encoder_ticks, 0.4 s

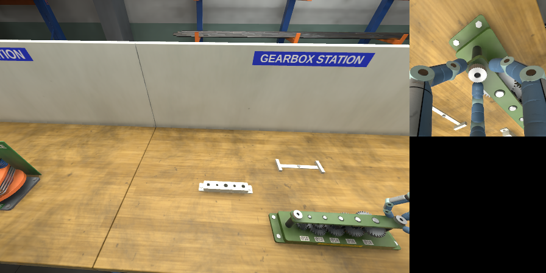R joints 52 21 100 9 54 -170, 292 -381 125, -1 0 -100, -40 92 1, 35, tips 0 -25 147, 22 13 146, -22 13 146. Torso joints 250. Base. Camera 58 215 646, 75 4 -66, 6 -100 0
2640,2285,3184,2146,2667,111,35,0,-25,147,22,13,146,-22,13,146,250,0,0,2048

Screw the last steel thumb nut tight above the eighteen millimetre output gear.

2640,2285,3185,2147,2667,159,23,0,-18,147,18,10,146,-15,9,146,250,0,0,2048
